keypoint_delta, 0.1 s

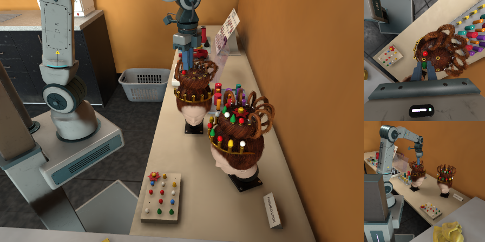R 14 354 790, 0 100 0, 57 0 82, 13. Base. Camera 674, -1 61 79, 100 2 0

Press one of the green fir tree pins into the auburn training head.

R500500499507500512492500490 B500500500
